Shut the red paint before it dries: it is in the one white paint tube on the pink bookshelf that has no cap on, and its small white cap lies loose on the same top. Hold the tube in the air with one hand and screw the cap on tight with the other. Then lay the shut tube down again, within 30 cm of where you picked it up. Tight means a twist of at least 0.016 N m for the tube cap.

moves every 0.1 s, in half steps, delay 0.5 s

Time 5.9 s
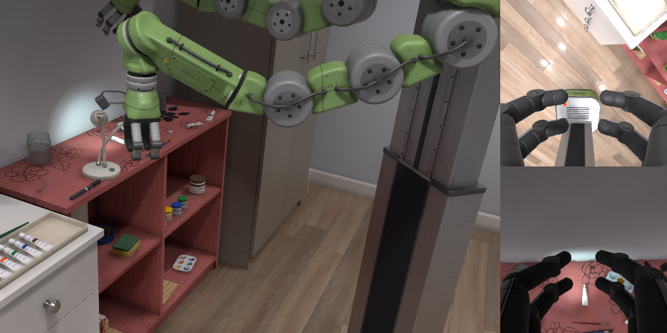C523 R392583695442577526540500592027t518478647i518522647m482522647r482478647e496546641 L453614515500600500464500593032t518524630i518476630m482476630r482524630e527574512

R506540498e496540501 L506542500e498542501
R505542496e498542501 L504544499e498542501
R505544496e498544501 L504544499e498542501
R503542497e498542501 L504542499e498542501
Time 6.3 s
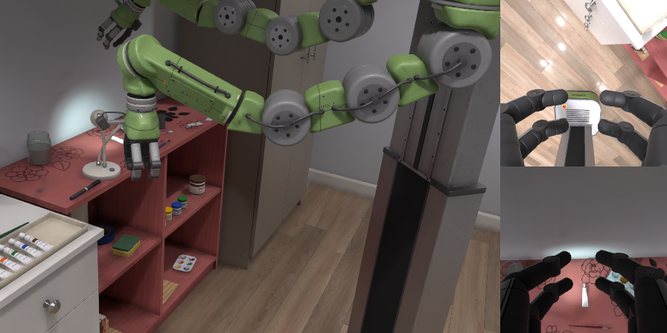C523 R392595695442577526540500592027t518478647i518522647m482522647r482478647e496558641 L453626515500600500464500593032t518524630i518476630m482476630r482524630e527587512

R506544498e498542501 L506544498e498544501
R506546498e498544501 L506546498e498544501
R506542498e498542501 L506542498e498542501
R504540499e498542501 L504542501e498542501
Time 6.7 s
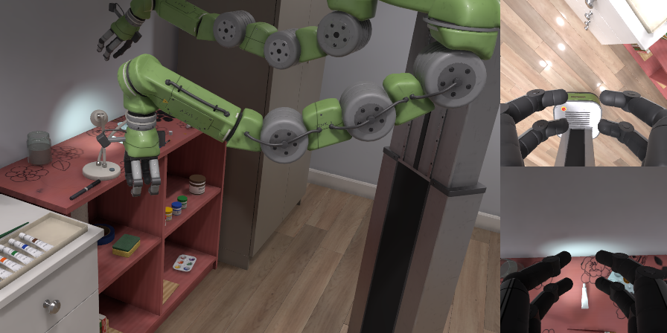C523 R392603695442577526540500592027t518478647i518522647m482522647r482478647e496565641 L453634515500600500464500593032t518524630i518476630m482476630r482524630e527594512

R504542499e498542501 L504544499e498542501
R506544498e498542501 L504544499e498542501
R505544496e498542501 L504542499e498542501
R505542496e498542501 L504540499e498542501
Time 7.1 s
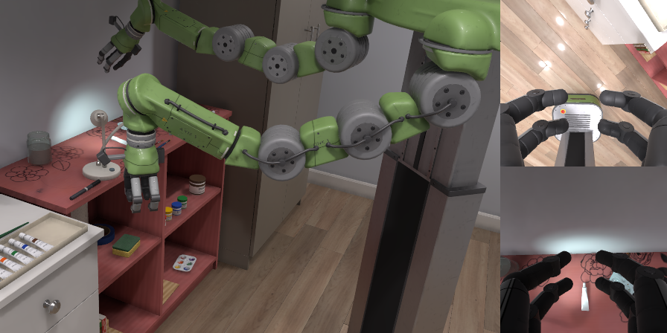C523 R392613695442577526540500592027t518478647i518522647m482522647r482478647e496575641 L453644515500600500464500593032t518524630i518476630m482476630r482524630e527604512

R505540496e498542501 L506542498e498542501
R504542499e498542501 L506544498e500542500
R504540499e498540501 L506542498e500540500
R506538498e498538501 L504538499e498538501
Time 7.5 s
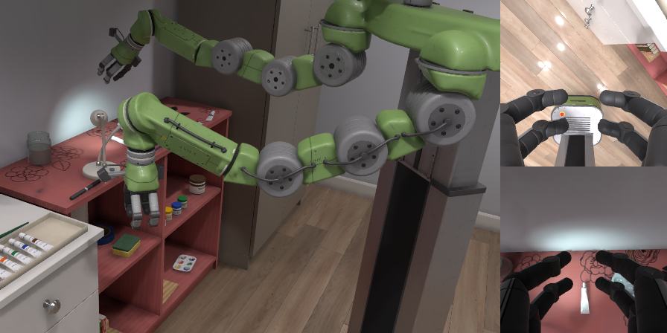C523 R392624695442577526540500592027t518478647i518522647m482522647r482478647e496587641 L453655515500600500464500593032t518524630i518476630m482476630r482524630e527616512

R506538498e498538501 L504538499e498538501
R506542498e498540501 L504540501e498540501
R504542499e498542501 L504544501e498542501
R503542497e498542501 L504542499e498542501
